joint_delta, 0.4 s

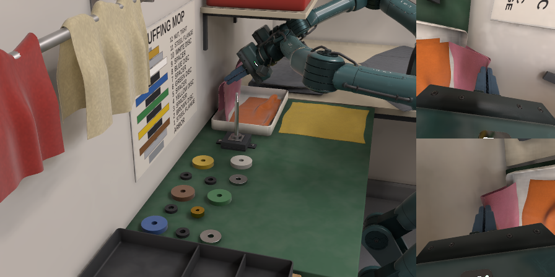R joints 116 43 -122 96 -126 45 -16, 657 -236 151, 81 0 -59, -59 -1 -81, 2. L joints 97 3 -97 72 47 -70 -11, 656 -44 146, 80 0 -60, 60 0 80, 2. Torso joints 276. Base. Camera 255 1420 700, 27 -85 -44, -95 -30 -1

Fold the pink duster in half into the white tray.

R504504494510572518456498 L490503513511545475481498 B500500500
